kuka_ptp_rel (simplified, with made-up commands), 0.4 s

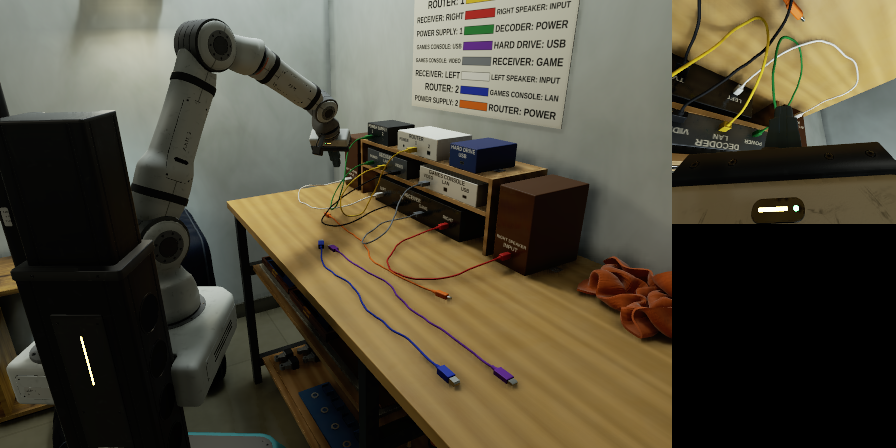R joints 37 22 99 28 30 -46, 604 -340 166, 57 -13 -82, 21 98 0, 0. Torso joints 353. Base. Camera -763 -423 491, 93 6 -36, 5 -100 -3

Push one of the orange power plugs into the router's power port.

PTP_REL {A1 1.66, A2 0.60, A3 4.06, A4 12.32, A5 5.62, A6 -26.38}
